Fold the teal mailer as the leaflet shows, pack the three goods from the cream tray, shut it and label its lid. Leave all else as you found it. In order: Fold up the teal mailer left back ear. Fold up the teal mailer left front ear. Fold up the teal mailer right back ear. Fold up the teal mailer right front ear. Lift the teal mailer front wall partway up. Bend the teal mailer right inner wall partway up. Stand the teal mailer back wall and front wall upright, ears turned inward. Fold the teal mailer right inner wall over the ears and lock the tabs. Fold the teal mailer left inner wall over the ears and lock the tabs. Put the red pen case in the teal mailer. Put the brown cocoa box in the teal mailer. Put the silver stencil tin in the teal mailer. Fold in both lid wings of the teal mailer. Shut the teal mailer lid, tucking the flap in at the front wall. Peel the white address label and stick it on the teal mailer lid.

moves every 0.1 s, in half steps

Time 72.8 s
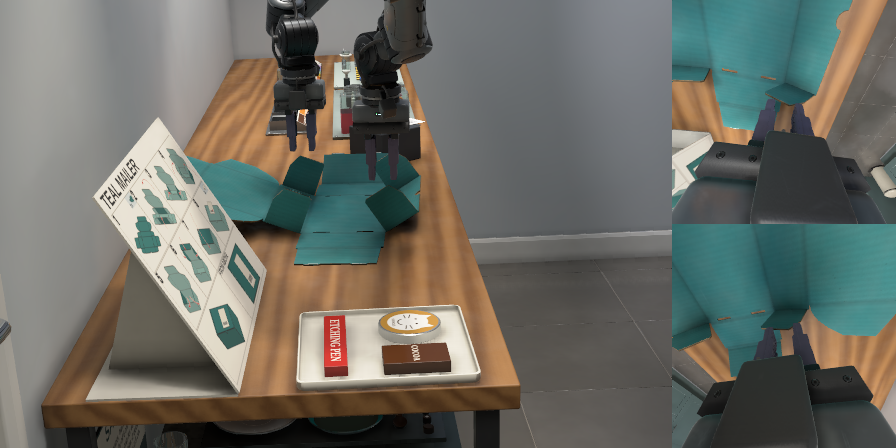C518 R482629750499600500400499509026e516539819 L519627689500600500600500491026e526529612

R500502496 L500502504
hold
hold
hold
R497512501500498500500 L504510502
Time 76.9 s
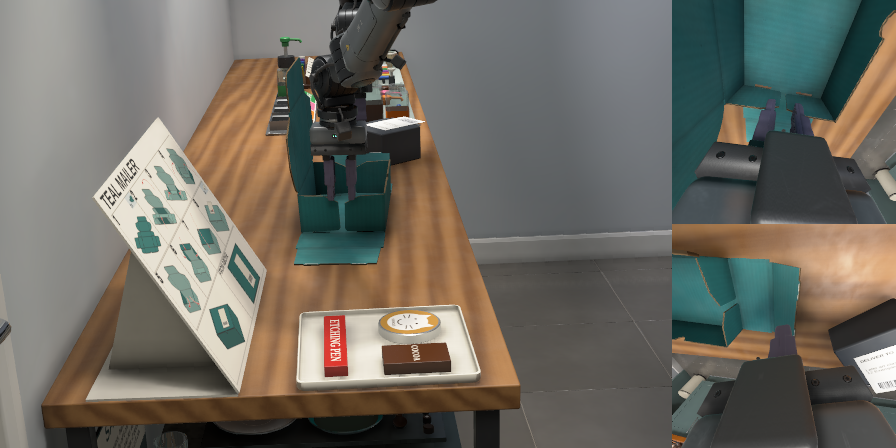C518 R509630780499598481494519598000e546516845 L500637692500600501600500492025e526534619

R490522535495542496500
R497510516498520499500
hold
hold
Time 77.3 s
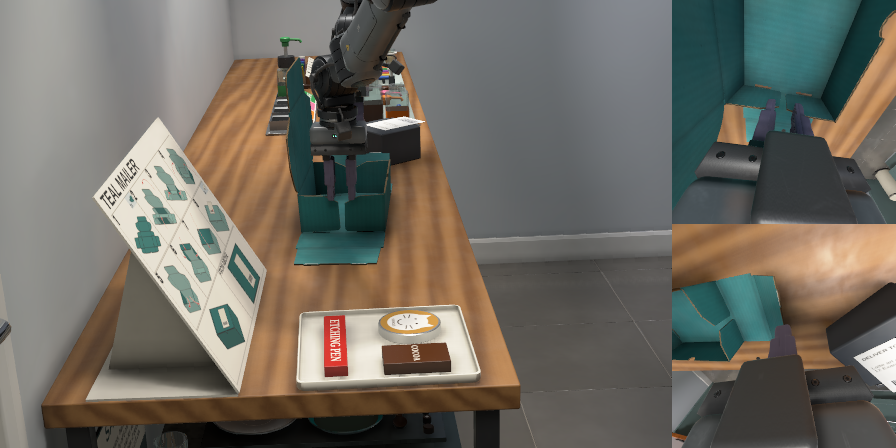C518 R509632783497598479509521597000e547515846 L500637692500600501600500492025e526534619

R500500500
hold
R501504503
R501524516 L501512498
R500546527 L501514498
R499558515
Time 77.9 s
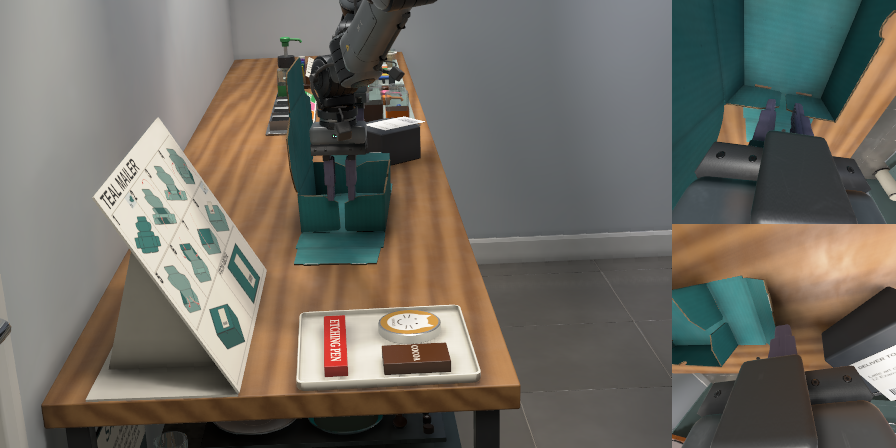C518 R509637786497598479508521597000e547517845 L500637692500600501600500492025e526534619

R499556497500498500540
R499522475
R498484459500500500540
R497470456500500500540
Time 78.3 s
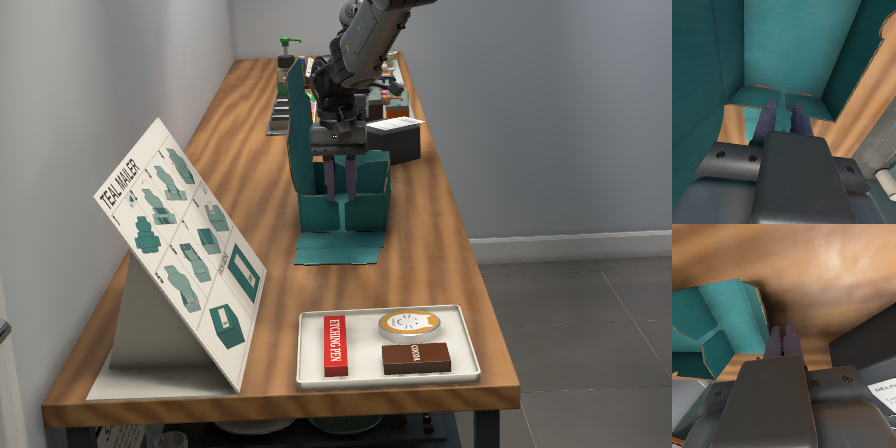C518 R508643783498598479507521598007e546522840 L500637692500600501600500492025e526534619

R498472459498500499540
R499476457485500499531
R498478450470500501500
R497480434465500503500
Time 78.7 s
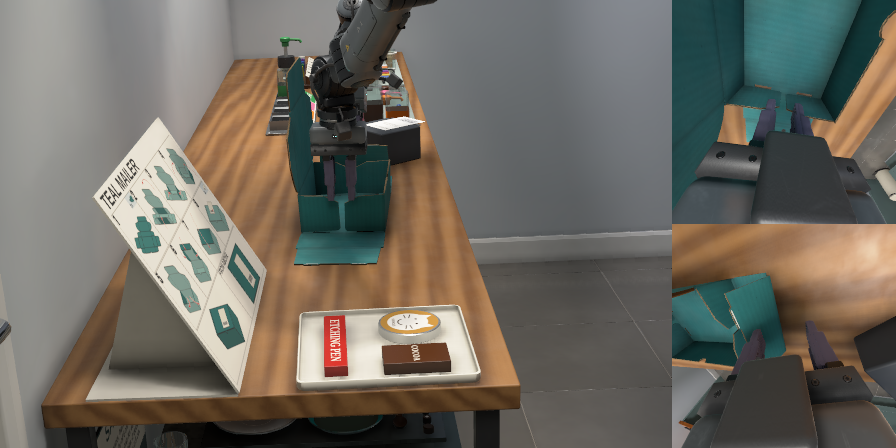C518 R507637772497595469507532595060e547522840 L500637692500600501600500492025e526534619

R495480418465500503500e494512488
R495488413474500503500
R493500419486500502500
R495510422
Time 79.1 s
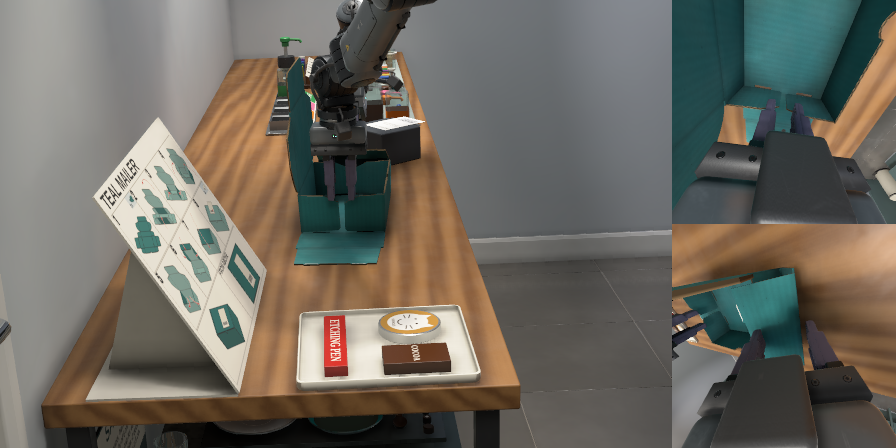C518 R506634756495588452507548587060e546527835 L500637692500600501600500492025e526534619

R495516433500500500497
R496518454510500498500
R498516472521500497496
R499520488532500498500
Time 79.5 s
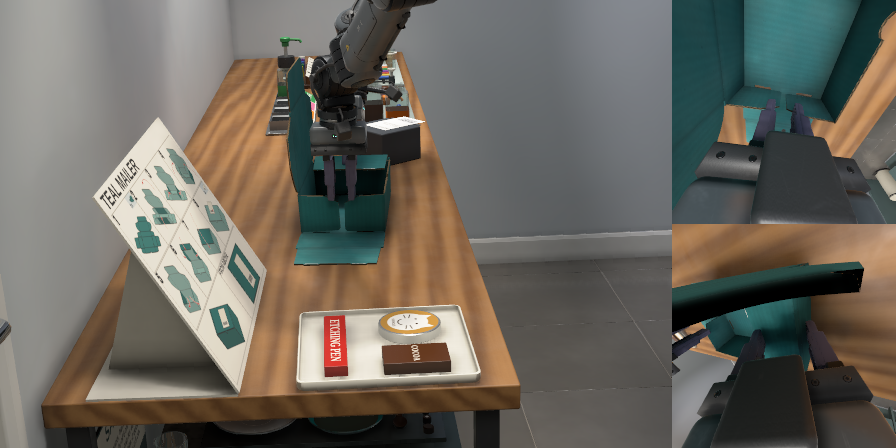C518 R505638743496590458507543590060e545533826 L500637692500600501600500492025e526534620

R499524497536500500500
R496522503538502505500
R494520504539504512500e480520468
R492520503539504521500e464522469
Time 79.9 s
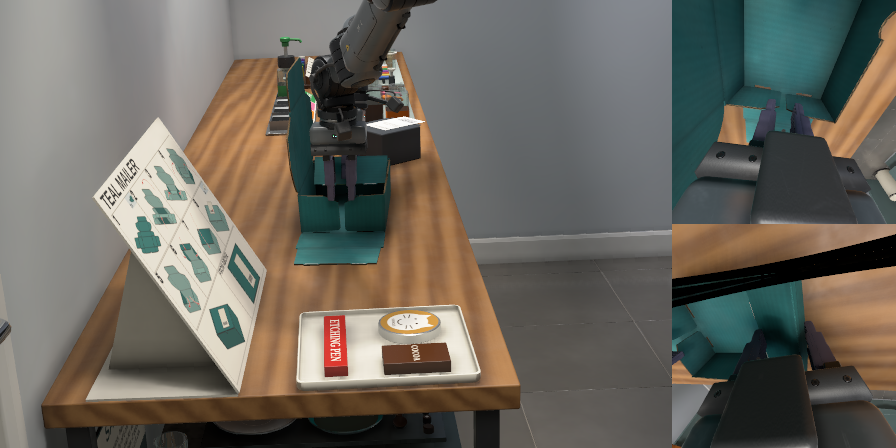C518 R504642742492598484508517598056e543538818 L500637692500600501600500492025e526534620

R489518508538504527473e451526463
R489514513525502530500
R488510506508500533490
R488510503502500532490
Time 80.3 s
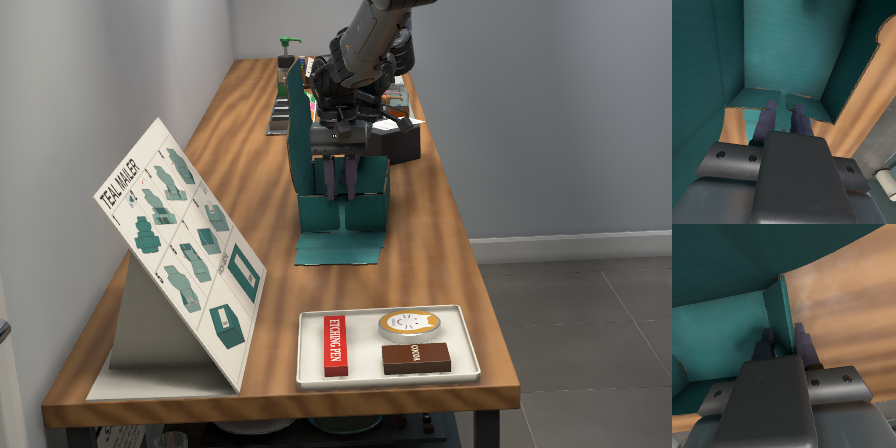C518 R502645745471596502508500600031e535542813 L500637693500600501600500492025e526534620

R488512507502500532490
R483512512503500535490
R486506515504500533476
R490502515504500520500
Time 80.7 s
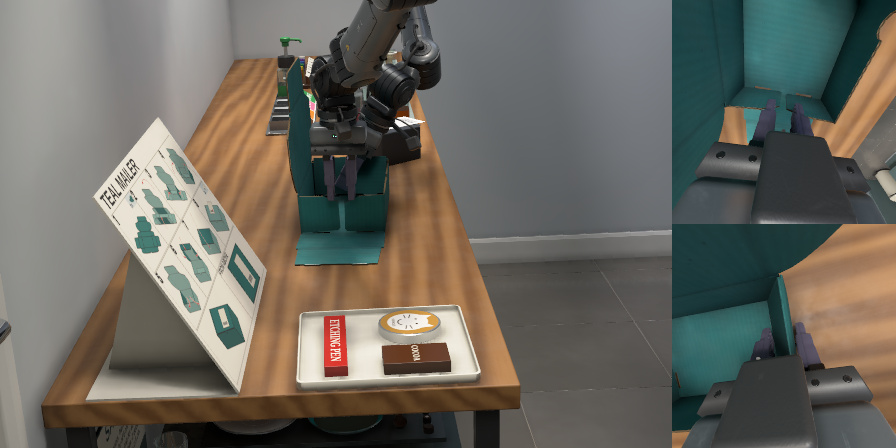C518 R500646746449586504508500600028e535544807 L500637692500600501600500492025e526534619

R496502513
hold
hold
hold
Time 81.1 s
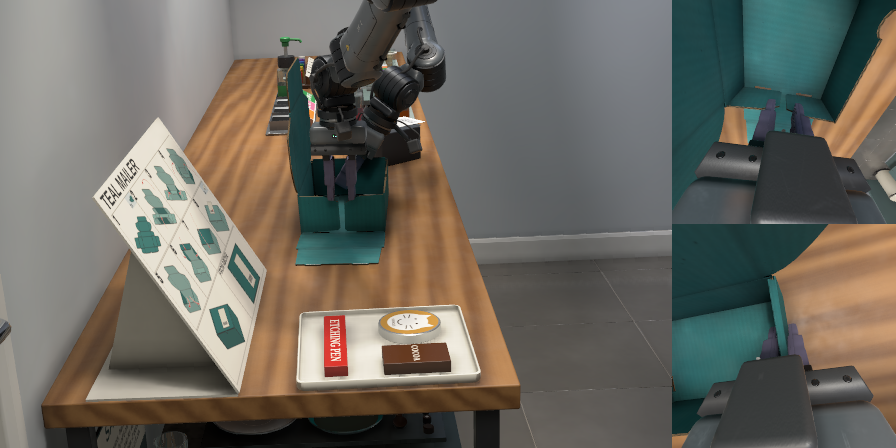C518 R499646747447585504508500600014e536544807 L500637692500600501600500492025e526534619

R497502501501502503495
Re493502497
hold
R497502501500500500500
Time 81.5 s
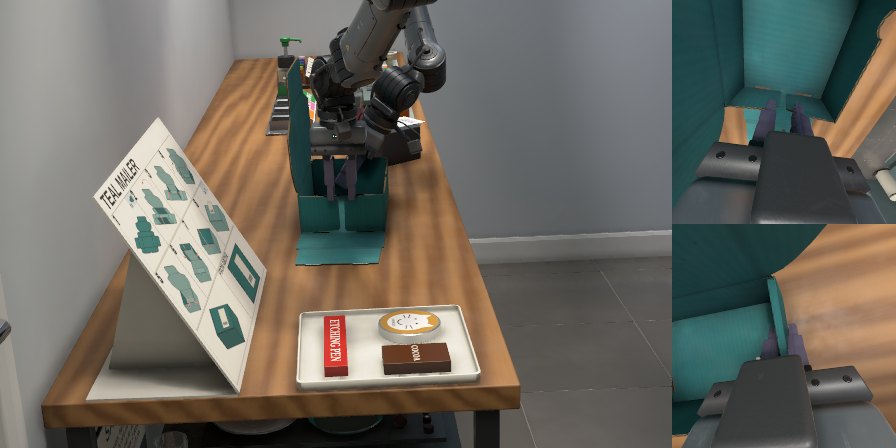C518 R499646748447585504508500600014e535544807 L500637692500600501600500492025e526534619

hold
R497502501500500500504
hold
hold
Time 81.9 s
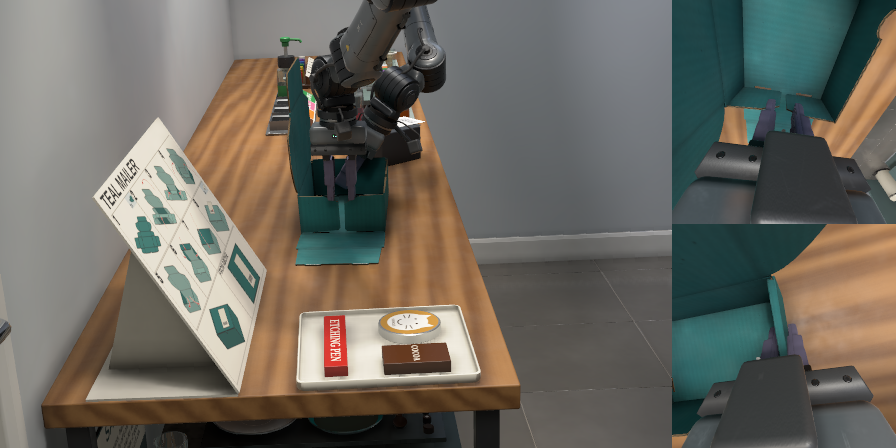C518 R499646748447585504508500600013e535544807 L500637692500600501600500492025e526534619

hold
hold
hold
hold
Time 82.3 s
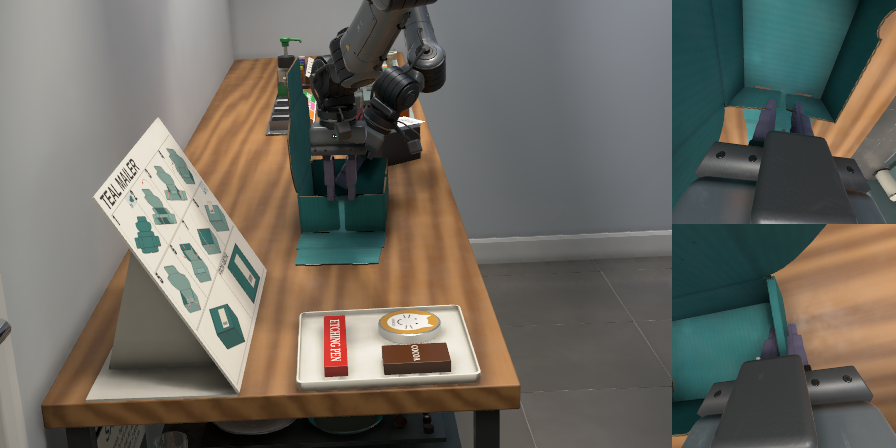C518 R499646748447585504508500600013e535544807 L500637692500600501600500492025e526534619

hold
hold
hold
hold
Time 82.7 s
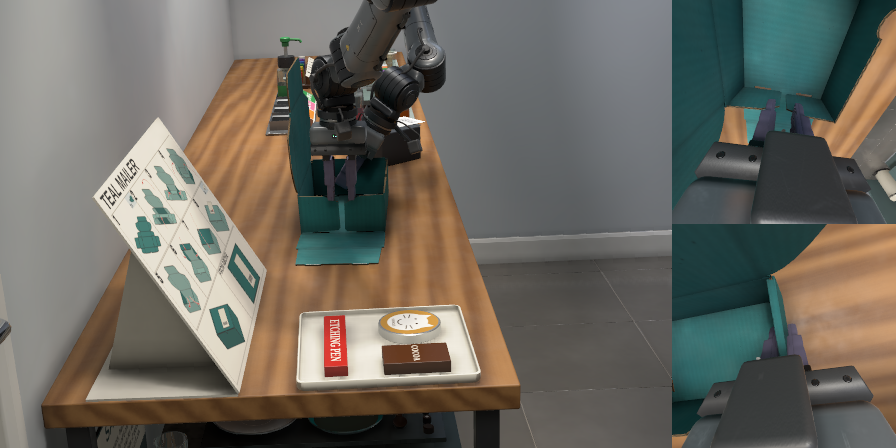C518 R499646748447585504508500600013e535544807 L500637692500600501600500492025e526534619

R496510500
R496520500
R496528500
R497534501
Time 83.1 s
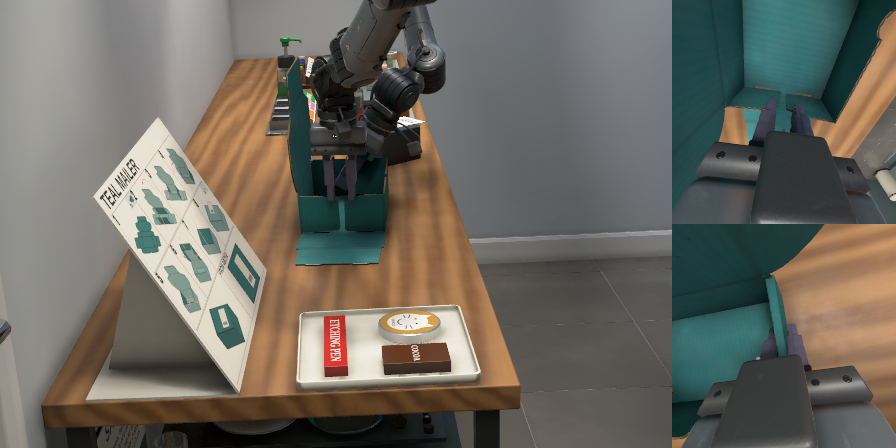C518 R499647748447584504508500600014e535544806 L500637692500600501600500492025e526534619

R498534499
R498534499500502500510
hold
hold
